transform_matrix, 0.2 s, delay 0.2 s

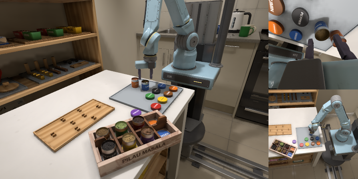R 409 -70 84, -1 0 -100, 64 -77 0, 50. Base. Camera 1078 299 400, -72 -52 -46, -56 82 -3
matrix: 0.772 0.636 -0.006 0.409 0.636 -0.772 -0.001 -0.070 -0.006 -0.003 -1.000 0.084; gripper: 0.050
base: 0.000 0.000 0.000

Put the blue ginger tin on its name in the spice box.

matrix: 0.772 0.636 0.001 0.410 0.636 -0.772 0.001 -0.071 0.001 -0.001 -1.000 0.078
